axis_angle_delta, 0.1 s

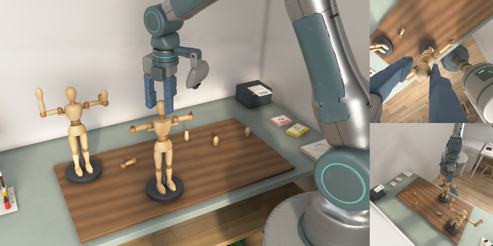R 467 285 311, -2 -1 -100, -69 -72 2, 42. Camera -488 466 844, 83 -20 -51, -23 -97 0

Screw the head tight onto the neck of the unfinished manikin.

position: 0.5 -0.1 0.0; rotation: -0.02 -0.01 1.00 18.7
